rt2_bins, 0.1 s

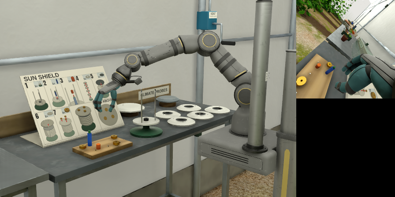R 433 435 987, 3 14 -99, 22 96 15, 31, tips 13 18 104, 18 61 105, 3 61 105. Base. Camera -687 1349 1355, 68 -70 -22, -72 -70 0

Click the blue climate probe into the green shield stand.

0 129 134 130 130 127 130 158 128 128 128 128 128 128 128 128 128 128 128 128
